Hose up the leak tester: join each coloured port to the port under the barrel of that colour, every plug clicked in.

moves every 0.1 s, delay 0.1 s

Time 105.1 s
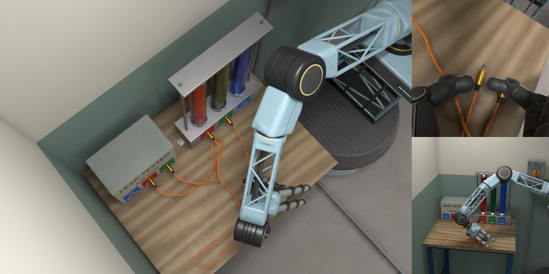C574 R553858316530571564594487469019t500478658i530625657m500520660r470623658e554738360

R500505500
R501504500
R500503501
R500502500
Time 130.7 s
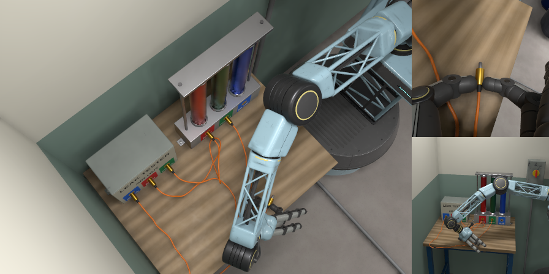C574 R553860298542567561588484456007t500483658i530614666m500513660r470618662e555756351

Ri500508493
hold
hold
hold
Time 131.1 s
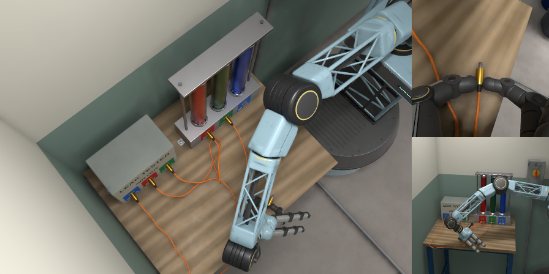C574 R553860298542567561588484456007t500483658i530626656m500513660r470626656e555756351

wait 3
Rt500504498i500496503m500493497r500496503
Rt500508496i500493506m500487493r500493506
Rt500512494i500493506m500482489r500493506
Ri500492506r500492506
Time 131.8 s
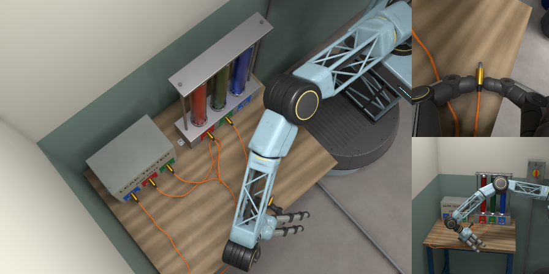C574 R553860298542567561588484456007t500483658i530620661m500513660r470620661e555756351

Rt500513493i500492506m500480488r500492506
Rt500515491i500492506m500476484r500492506
Rt500516490i500508493m500475483r500508493
Ri500513490r500513490
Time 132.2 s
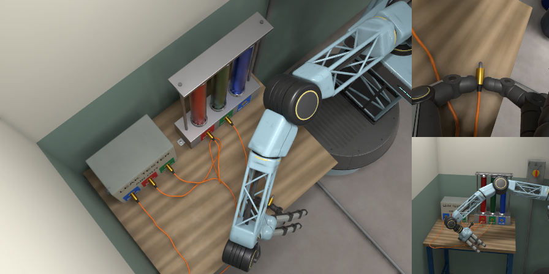C574 R553860298542567561588484456007t500483658i530614666m500514660r470614666e555756351

hold
hold
hold
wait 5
R500491501500498500500
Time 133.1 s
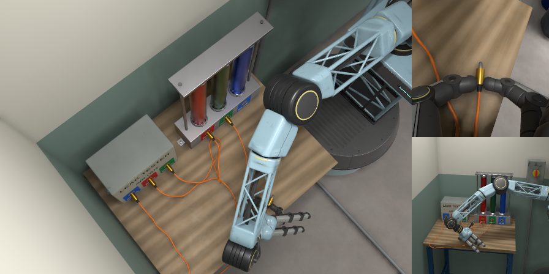C574 R553860298542567561588484456007t500483658i530627655m500514660r470627655e555756351

R500480504500496500500
R500471511501491501500
R499470520503487501500
R499474528504485501500
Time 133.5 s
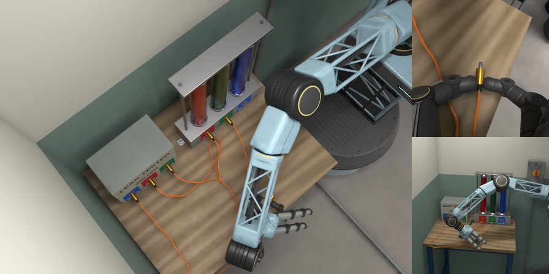C574 R553850302534567566593486467007t500483658i530626655m500514661r470627655e556746353

R498479534504483501500
R498485539504482502500
R499490540505482502500
R499494542504482502500
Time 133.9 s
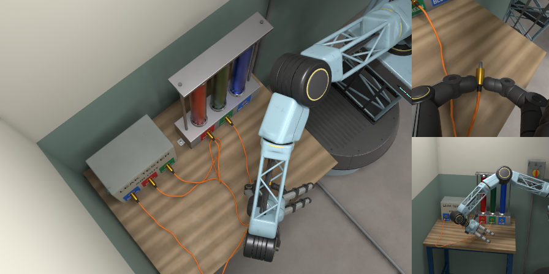C574 R552843319514563576599489491007t500483658i530626655m500514661r470626655e557732358

R498496543503481502500
R498498545502481503500e502472519
R499500544500481503500
R498502544498482502500
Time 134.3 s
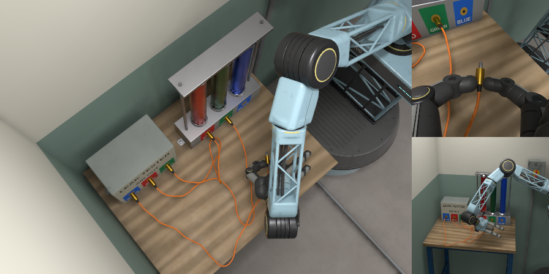C574 R551842335493561579599493515007t500483658i530626655m500514661r470626655e558720366

R498503545497482502500
R498505545497482502500
R497507544496482501500e501476528
R495508544496482500500e499479530
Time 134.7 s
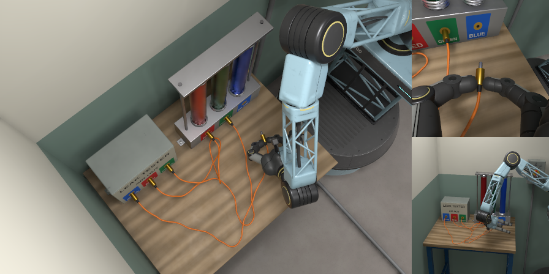C574 R549844354470564571591497541007t500483658i530626655m500514660r470626655e559708377

R492509544496483500500
R491508538496486500500
R490508530497489500500
R490507521499493500500
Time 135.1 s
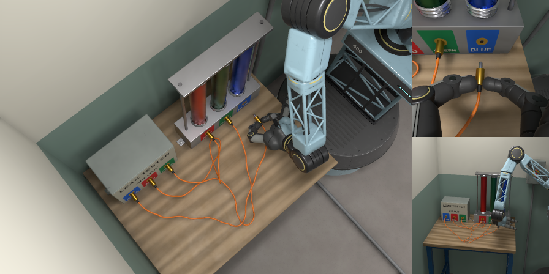C574 R544849373454568558578500563007t500483658i530626655m500514660r470626655e559701388

R492505513499496500500
R496502506
hold
hold
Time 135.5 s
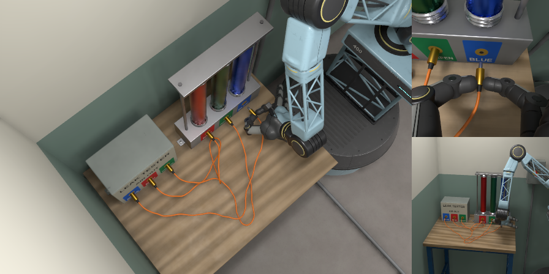C574 R542850376452568555576500565007t500483658i530626655m500514660r470626655e559701390

R500499500
R499499502
R498499504
R497499504500499500500
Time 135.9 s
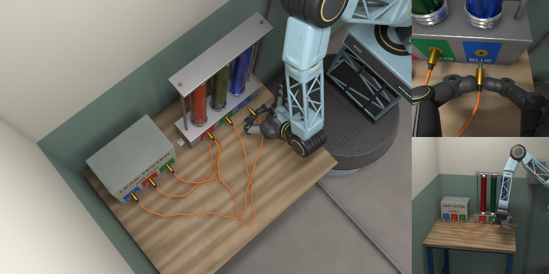C574 R542850377452568555576500565007t500483658i530626655m500514660r470626655e559701390

R497499504
R497499504
R497499504
R497499503
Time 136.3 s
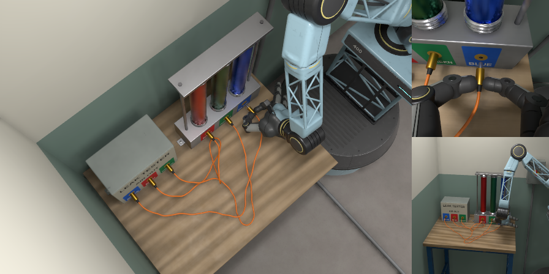C574 R540849379452568555575500566007t500483658i530626655m500514660r470626655e559700392

R497500503
R497500503e498501505
R498500503
R498500504
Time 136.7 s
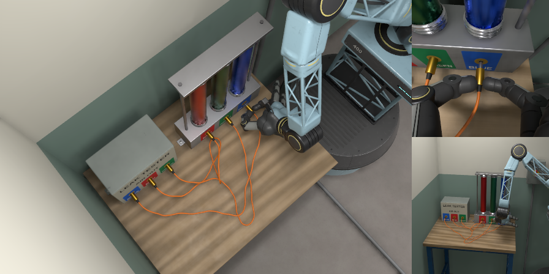C574 R539849380452568555575500566007t500483658i530626655m500514660r470626655e558700394

R498500504
R497500503
R497499504
R497499504
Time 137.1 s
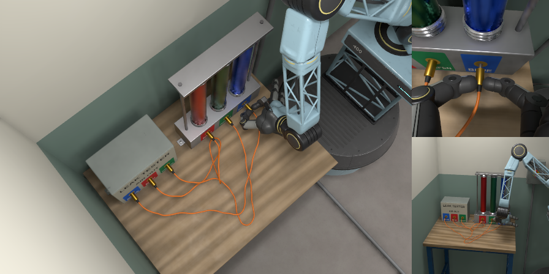C574 R538849381452568555575500566007t500483658i530626655m500514660r470626655e558699394

R497500504
R497500504
R497500504
hold
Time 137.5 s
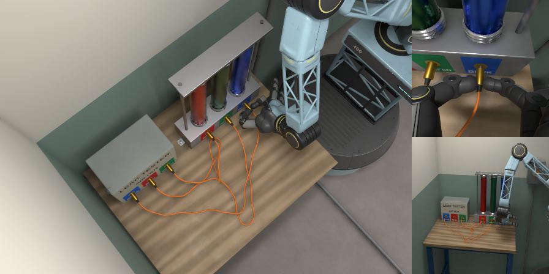C574 R538849382452568555575500566007t500483658i530626655m500514660r470626655e558699395

hold
R499501502t500508495m500486492
R500501500t500500499m500499500
Rt500499500m500501500
